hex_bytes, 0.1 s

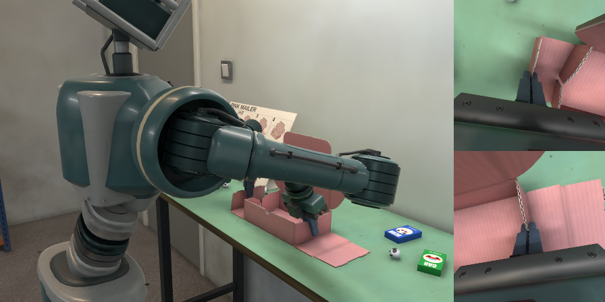R 222 477 1004, 32 92 23, 58 0 -82, 2. L 64 452 1228, 0 98 18, 56 15 -81, 2. Base. Camera 504, 0 25 97, 100 1 0

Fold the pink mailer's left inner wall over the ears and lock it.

800800800800800800FF9806816778800800800FF5800800800
